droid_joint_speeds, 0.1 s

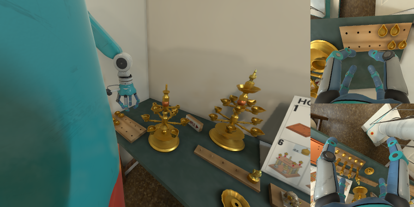R joints 64 47 -69 137 76 -94 6, 276 -150 251, 0 0 -100, -8 100 0, 126, tips 0 -73 123, 72 0 123, 0 72 123, -72 0 123. L joints 35 107 -82 118 80 -42 -2, 234 544 152, 0 4 -100, -88 48 2, 42, tips 0 28 124, 27 0 123, 0 -28 123, -28 0 124. Torso joints 555. Base. Head 60 28. Camera 121 79 417, 44 76 -47, 87 -50 0

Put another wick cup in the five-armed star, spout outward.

[0.00, 0.00, 0.00, 0.00, 0.00, 0.00, 0.00, 0.00, 0.000, 0.000, 0.000, 0.000, 0.000, 0.000, 0.000, 0.000, 0.000, 0.000, 0.000, 0.000, -0.43, -0.09, -0.31, -0.50, 0.22, 0.76, -0.53, 0.66, 0.000, 0.000, 0.000, 0.000, 0.000, 0.000, 0.000, 0.000, 0.000, 0.000, 0.000, 0.000, 0.000, 0.000, 0.000, 0.00, 0.00, 0.00]
